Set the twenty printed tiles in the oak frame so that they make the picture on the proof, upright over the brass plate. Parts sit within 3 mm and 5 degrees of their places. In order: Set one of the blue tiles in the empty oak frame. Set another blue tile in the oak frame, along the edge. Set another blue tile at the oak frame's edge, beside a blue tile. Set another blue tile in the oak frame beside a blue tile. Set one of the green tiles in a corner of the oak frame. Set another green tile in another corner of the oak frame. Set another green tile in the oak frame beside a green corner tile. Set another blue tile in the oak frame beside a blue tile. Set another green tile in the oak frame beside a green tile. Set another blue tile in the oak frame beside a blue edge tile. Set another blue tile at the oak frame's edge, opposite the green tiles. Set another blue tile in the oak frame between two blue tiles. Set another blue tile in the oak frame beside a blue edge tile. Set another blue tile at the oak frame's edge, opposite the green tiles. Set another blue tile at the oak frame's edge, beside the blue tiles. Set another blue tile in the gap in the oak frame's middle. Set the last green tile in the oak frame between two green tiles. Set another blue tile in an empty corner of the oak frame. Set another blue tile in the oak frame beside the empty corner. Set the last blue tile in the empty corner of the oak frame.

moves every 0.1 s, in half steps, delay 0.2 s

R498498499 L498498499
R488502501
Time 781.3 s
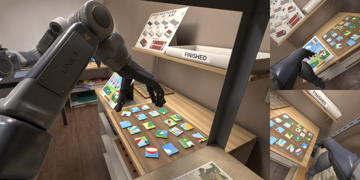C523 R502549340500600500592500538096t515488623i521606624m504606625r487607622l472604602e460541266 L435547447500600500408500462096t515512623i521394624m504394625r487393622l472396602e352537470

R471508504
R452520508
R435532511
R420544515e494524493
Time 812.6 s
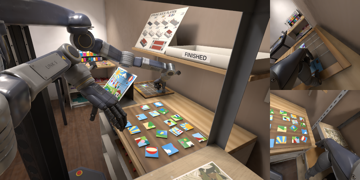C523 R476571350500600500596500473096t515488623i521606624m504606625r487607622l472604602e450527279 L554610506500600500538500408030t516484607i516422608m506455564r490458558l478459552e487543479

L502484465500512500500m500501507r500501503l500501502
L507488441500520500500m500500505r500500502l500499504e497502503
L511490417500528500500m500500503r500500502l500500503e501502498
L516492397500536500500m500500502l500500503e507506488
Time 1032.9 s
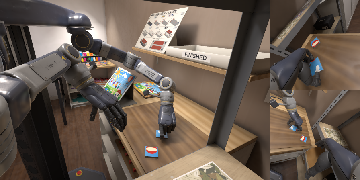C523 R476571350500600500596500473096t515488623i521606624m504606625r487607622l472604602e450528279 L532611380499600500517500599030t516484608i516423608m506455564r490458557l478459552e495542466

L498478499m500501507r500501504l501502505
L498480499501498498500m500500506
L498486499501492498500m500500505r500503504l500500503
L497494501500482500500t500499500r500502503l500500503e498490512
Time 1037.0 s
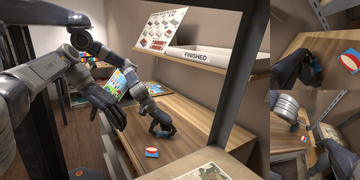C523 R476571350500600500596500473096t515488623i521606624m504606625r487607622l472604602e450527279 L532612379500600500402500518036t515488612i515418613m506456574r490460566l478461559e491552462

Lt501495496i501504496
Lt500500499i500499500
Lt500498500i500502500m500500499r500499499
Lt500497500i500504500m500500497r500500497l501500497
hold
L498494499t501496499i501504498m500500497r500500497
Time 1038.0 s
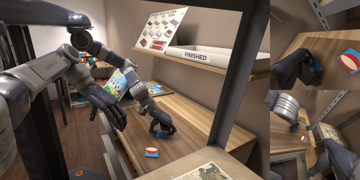C523 R476571350500600500596500473096t515488623i521606624m504606625r487607622l472604602e450527279 L532611379500600500402500518028t516483607i516423608m506456570r491460562l479461556e491552462

L520486533500498500500
L531492556500496500500m500499498r499499499l500499498
L541494575500496500500e483486551
L547496592500494500500e478480560
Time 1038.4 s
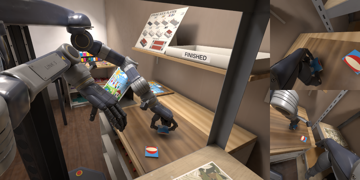C523 R476571350500600500596500473096t515488623i521606624m504606625r487607622l472604602e450527279 L534607383500600500401500517028t516482607i516423608m507456566r491460559l479460553e491549465

L551496606500492500500r500499499e472480560
L549496612500492500500e465482560
L544498612500492500500e465482555
L542498613500492500500e465480549
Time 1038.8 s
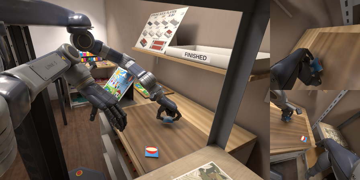C523 R476571350500600500596500473096t515488623i521606624m504606625r487607622l472604602e450527279 L545606403500600500401500512029t516482607i516423608m506455565r490459558l478459552e486546478

L539498614500490500500e467480543
L535496615501490498500e467482539
L530498615501490498500e468482535
L525498618500488500500e469482531
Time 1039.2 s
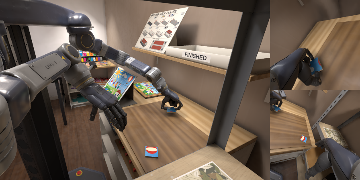C523 R476571350500600500596500473096t515488623i521606624m504606625r487607622l472604602e450527279 L555606428499600500400499506029t516482607i516423608m506455565r490459558l478459552e478541490

L521498618500486500500e471484528
L519496618501486498500e472486524
L514498618501486498500e476490519
L510498619500486500500e477488517
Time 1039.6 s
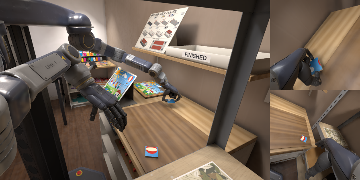C523 R476571350500600500596500473096t515488623i521606624m504606625r487607622l472604602e450528279 L561606454500600500400500497029t516482607i516423608m506455565r490459558l478459552e470537497

L505498619500486500500e480490514
L499498619502484501500e481492512
L496498620503482499500e484496509
L493498619501480498500e486496508
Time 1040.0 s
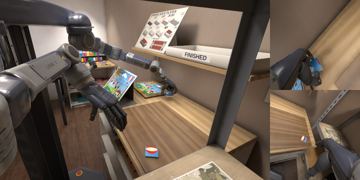C523 R476571350500600500596500473096t515488623i521606624m504606625r487607622l472604602e450527279 L564606481500600500401500486029t516482607i516423608m506455565r490459558l478459552e465535502

L489498617500480500500
L488498602500482500500
L487500581500484500500
L490500556503488499500
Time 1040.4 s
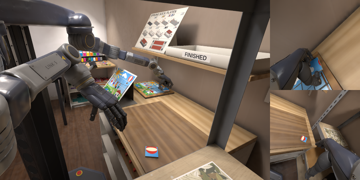C523 R476571350500600500596500473096t515488623i521606624m504606625r487607622l472604602e450528279 L563606508500600500404500472029t516482607i516423608m506455565r490459558l478459552e461534503

L492498533503492499500
L494502515
L497506503
L499504497
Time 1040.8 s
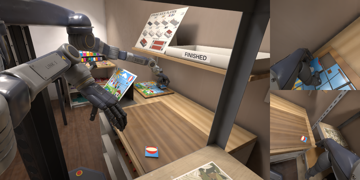C523 R476571350500600500596500473096t515488623i521606624m504606625r487607622l472604602e450527279 L561607522500600500407500463029t516482607i516423608m506455565r490459558l478459552e461535503

hold
hold
hold
hold
hold
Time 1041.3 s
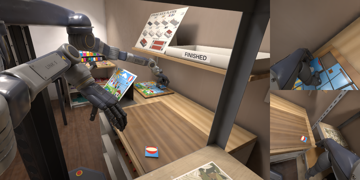C523 R476571350500600500596500473096t515488623i521606624m504606625r487607622l472604602e450527279 L561608523500600500407500462029t516482607i516423608m506455565r490459558l478459552e461536503

L497496497
Lt499495498r500499499
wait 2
L494504498
L494510498e504500500
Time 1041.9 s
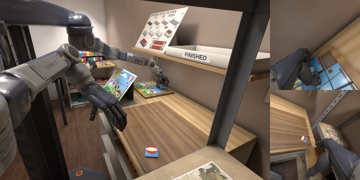C523 R476571350500600500596500473096t515488623i521606624m504606625r487607622l472604602e450527279 L561608522500600500407500462028t516482607i516422608m506455565r490458557l478459552e461536503

L496512499
L498510499500500500500
L499508497
L498504499
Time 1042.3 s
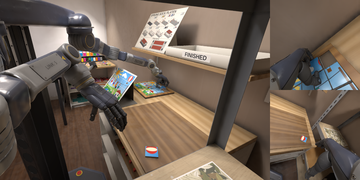C523 R476571350500600500596500473096t515488623i521606624m504606625r487607622l472604602e450528279 L560610522500600500407500462028t516482607i516422608m506455565r490458557l478459552e461536503

L498500499
hold
L501500498
hold
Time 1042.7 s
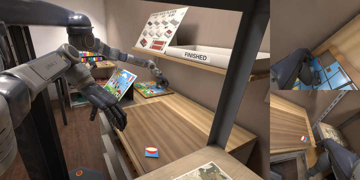C523 R476571350500600500596500473096t515488623i521606624m504606625r487607622l472604602e450528279 L560611522500600500407500462028t516482607i516422608m506455565r490458557l478459552e461537502

hold
hold
Le502490501
Le508480503
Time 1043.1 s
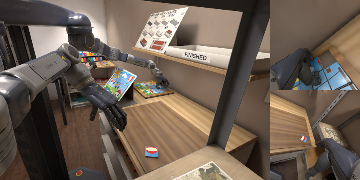C523 R476571350500600500596500473096t515488623i521606624m504606625r487607622l472604602e450528279 L561611522500600500407500462028t516482607i516422608m506455565r490458557l478459552e462537502

Le511472504
Le516470504
Lt500497499i501506499e512470502
L497498501t500499500i500503500
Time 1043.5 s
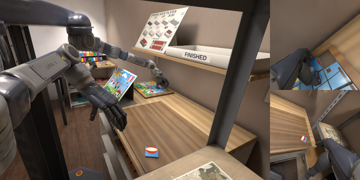C523 R476571350500600500596500473096t515488623i521606624m504606625r487607622l472604602e450528279 L561611522500600500407500462028t516481606i516422608m506455565r490458557l478459552e463533503

L498496499t500501500i500500501
L496494499t500502501i500498503
L496490499t499503502i499496505
L498486499t499504503i499496506
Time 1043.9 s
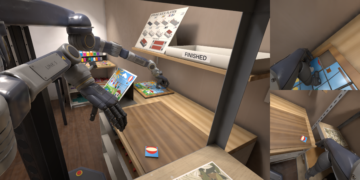C523 R476571350500600500596500473096t515488623i521606624m504606625r487607622l472604602e450528279 L561611522500600500407500462029t516482607i516422609m506455565r490458557l478459552e465529503

L498484499
L502484488500498500500t500503503i500500499m500501503r500501502l500500502e506482500
L508484471500496500500m500501505r500501504l501502503e511476498
L517486447498492499500m500500506l500501505e526478493
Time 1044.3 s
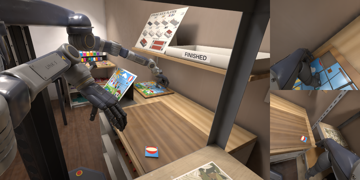C523 R476571350500600500596500473096t515488623i521606624m504606625r487607622l472604602e450528279 L561609522500600500407500462035t515486609i515418615m506455565r490458557l478459552e464528504

L526492424498488499500m500500506
L531494405498486499500r500502503l500500503
L530498390498482499500r500502503
L528500383497480497500m500500501r500501503l501500502e554496464
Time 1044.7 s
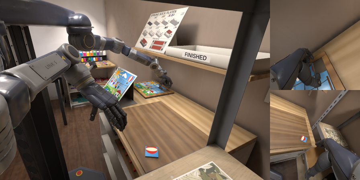C523 R476571350500600500596500473096t515488623i521606624m504606625r487607622l472604602e450527279 L566607509500600499410500456036t515488611i515418612m506456572r490459561l478460557e469523503

L524498381497480497500r500500502e556498459
L520498382496480499500e556504452
L515498378496480499500r500499501e556510446
L507500377497480497500r500499501e556512442
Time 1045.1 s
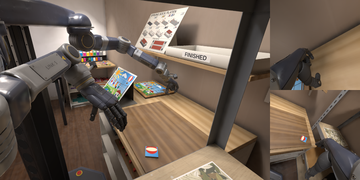C523 R476571350500600500596500473096t515488623i521606624m504606625r487607622l472604602e450528279 L572607483502600497418500443036t515488611i515418612m506456574r490461565l479461559e480522495

L502500377497478497500e551512438
L496500377497478497500e551514429
L489498379498478499500e547514425
L482498381498480499500e541516423
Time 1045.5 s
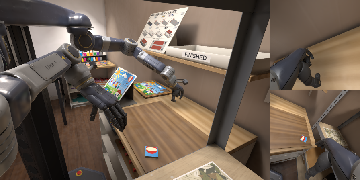C523 R476571350500600500596500473096t515488623i521606624m504606625r487607622l472604602e450528279 L574607456504600495428500431036t515488611i515418612m506456574r490460566l479460559e491523483

L476498380497480497500e538512420
L469498382497478497500e533514416
L464498384499478497500e525516413
L457500386499478497500e520516411
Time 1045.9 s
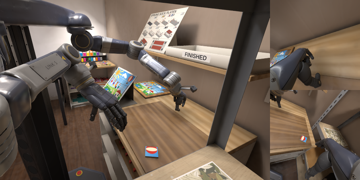C523 R476571350500600500596500473096t515488623i521606624m504606625r487607622l472604602e450528279 L570607429507600495440500420036t515488611i515418612m506456574r490460566l479460559e500526467

L450500388497480497500e515514412
L444498392497480497500e509514412
L439496394499480497500e501516409
L433498397499480497500e495516409
